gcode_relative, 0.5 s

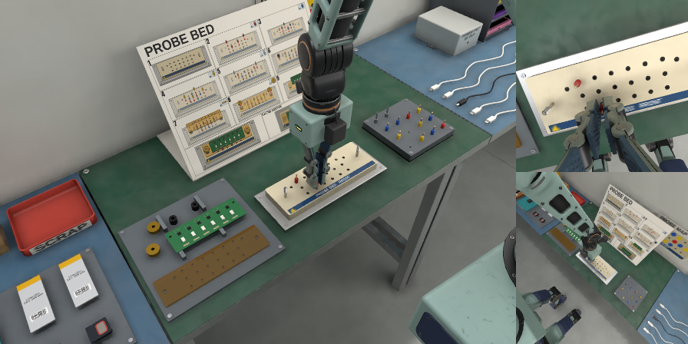R 444 41 64, 0 0 -100, 6 -100 0, 6. Base. Camera -8 411 690, 61 -32 -72, -51 -86 -5

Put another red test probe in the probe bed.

G91 G1 X0.1 Y-0.3 Z-11.7 A0.0 B0.0 C0.0 S0.0
